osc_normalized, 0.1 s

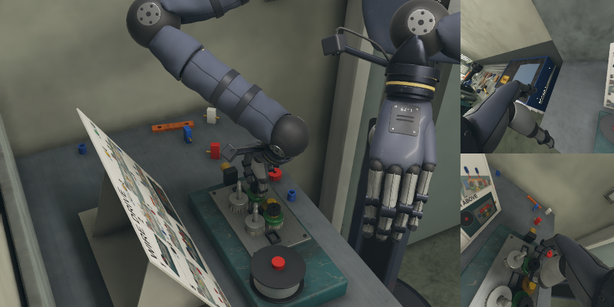R 225 -292 975, 0 1 -100, -85 -53 0, 30, tips 15 24 125, 24 69 125, 6 69 125, -9 40 60, -21 40 55. L 503 -78 1239, 0 0 -100, -100 0 0, 96, tips 15 12 123, 21 -106 124, 4 -106 125, -13 -107 122, -28 -104 102. Camera 1074 -126 1739, -76 -20 -62, -26 97 0

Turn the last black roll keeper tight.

[0.002, -0.001, -0.001, 0.006, -0.004, 0.326, 0.41, 0.001, 0.018, 0.000, -0.007, -0.012, 0.000, 0.000, -0.008, 0.000, -0.003, 0.000, 0.014, -0.001, -0.003, 0.014, 0.000, 0.000, 0.000, 0.000, 0.000, 0.000, -1.00, 0.000, 0.000, 0.000, 0.000, 0.000, 0.000, 0.000, 0.000, 0.000, 0.000, 0.000, 0.000, 0.000, 0.000, 0.000]
